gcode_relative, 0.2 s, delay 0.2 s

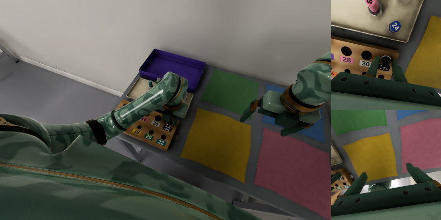R 412 -181 182, 0 0 -100, -1 -100 0, 110. L 378 113 51, 0 0 -100, 0 -100 0, 35. Base. Camera 122 27 578, 48 20 -86, 39 -92 0

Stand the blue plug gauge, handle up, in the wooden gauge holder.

T2 G91 G1 X9.6 Y0.1 Z11.3
